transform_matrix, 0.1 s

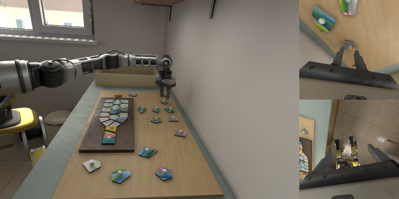R 320 -118 331, 0 0 -100, 0 -100 0, 110. L 158 775 53, -3 12 -99, -97 -22 0, 33. Base. Camera 848 118 431, -72 57 -39, 60 80 7
right matrix: 1.000 0.000 0.000 0.320 0.000 -1.000 0.000 -0.118 0.000 0.000 -1.000 0.331; gripper: 0.110
left matrix: 0.223 -0.974 -0.030 0.158 -0.967 -0.225 0.120 0.775 -0.124 0.003 -0.992 0.053; gripper: 0.033
base: 0.000 0.000 0.000

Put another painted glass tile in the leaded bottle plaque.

left matrix: 0.223 -0.974 -0.029 0.157 -0.967 -0.225 0.120 0.773 -0.123 0.002 -0.992 0.039
